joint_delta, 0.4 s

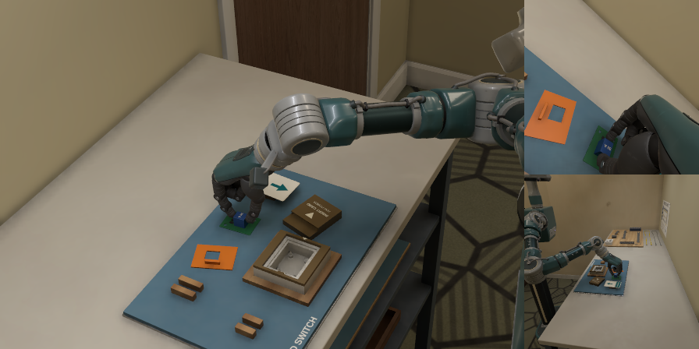R joints 27 61 -30 114 40 -74 45, 532 -291 36, 0 -1 -100, 99 -14 0, 9, tips 15 29 124, 15 63 125, 6 43 74, -10 40 66, -21 39 59. Torso joints 680. Camera 161 612 920, 26 -72 -64, -95 -30 -6

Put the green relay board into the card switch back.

R500499500499500501499491t500509498i501490497m500500498r500500498l500500498
